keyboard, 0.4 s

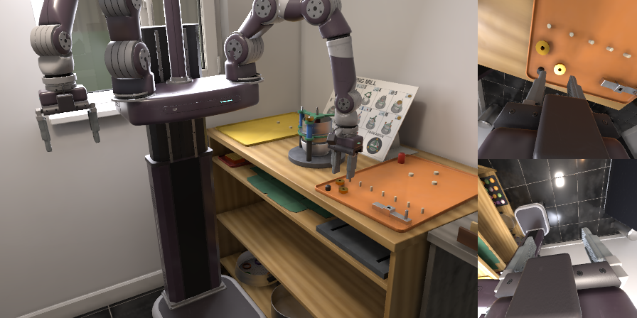R -399 273 869, 0 100 0, -88 0 -47, 94. L 301 497 1131, -1 100 1, 63 2 -78, 44. Base. Camera 572, -2 36 93, 100 5 0

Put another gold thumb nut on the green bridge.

L> d2 f11 s3 q4
